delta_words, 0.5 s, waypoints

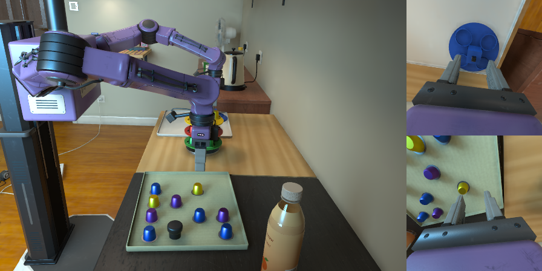R 6 404 766, 0 100 0, 5 0 100, 42. L 64 401 1396, 0 100 0, 0 0 100, 56. Base. Camera 490, 1 38 92, 100 -3 0

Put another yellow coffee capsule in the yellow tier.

R left 6 down 27 near 31 cw 1 open 1 L right 0 B500500500
